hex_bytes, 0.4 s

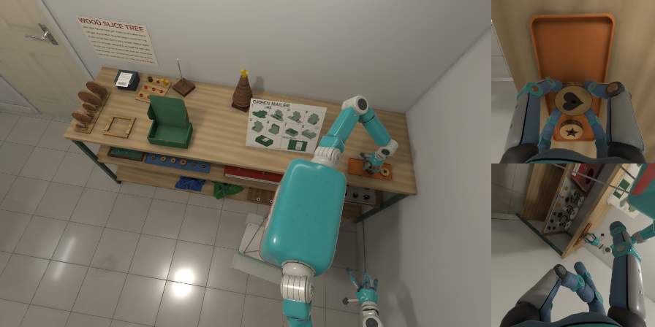R 574 1210 57, 20 47 86, 33 -86 40, 0, tips 0 23 84, 73 0 123, 0 12 125, -67 0 127. L 791 1334 661, -1 100 0, -57 0 82, 50, tips 0 30 123, 30 0 123, 0 -33 123, -33 0 123. Base. Camera 2176, 4 90 44, 100 -5 0

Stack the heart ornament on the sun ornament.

800800800800800800FFF8008008008008008008008008008008008007576FB89C800800800B95800800800800800800800800800800800800800800800
